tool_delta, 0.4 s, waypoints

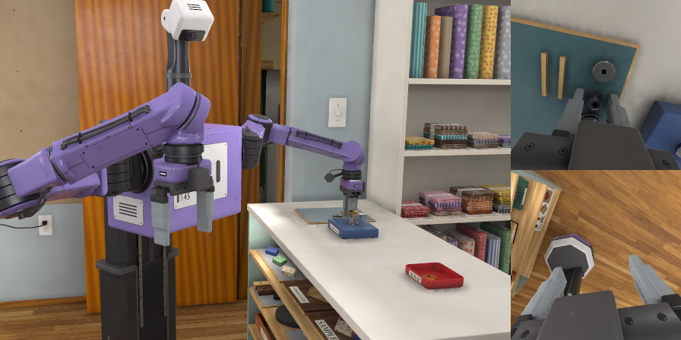R -120 274 953, 0 100 0, -61 0 -80, 94. L 335 482 1921, 0 100 0, 19 0 -98, 36. Base. Camera 506, 0 17 99, 100 -1 0

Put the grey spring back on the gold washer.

R500500500 L500500504500500500477 B500500500
